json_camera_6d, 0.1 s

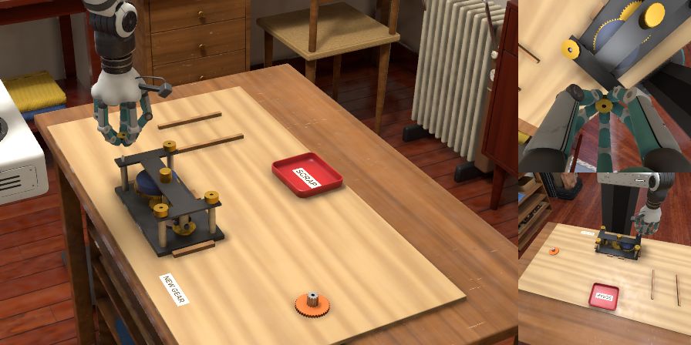R -272 -73 1725, -1 85 53, -95 15 -27, 18, tips 0 -18 146, 17 -4 146, 9 14 145, -10 14 146, -17 -4 146. Base. Camera 1748, 1 -85 -53
{"arm": {"position": [-0.272, -0.073, 1.725], "rotation": [0.309, 0.507, -0.805, -0.951, 0.152, -0.270], "gripper": 0.018, "thumb": [0.000, -0.018, 0.146], "index": [0.017, -0.004, 0.146], "middle": [0.009, 0.014, 0.145], "ring": [-0.010, 0.014, 0.146], "little": [-0.017, -0.004, 0.146]}, "base": [0.000, 0.000, 0.000]}

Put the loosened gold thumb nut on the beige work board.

{"arm": {"position": [-0.275, -0.078, 1.748], "rotation": [-0.117, 0.522, -0.845, -0.993, -0.074, 0.092], "gripper": 0.003, "thumb": [0.000, 0.003, 0.132], "index": [-0.015, 0.002, 0.122], "middle": [-0.009, -0.009, 0.124], "ring": [0.011, -0.008, 0.124], "little": [0.013, 0.001, 0.125]}, "base": [0.000, 0.000, 0.000]}
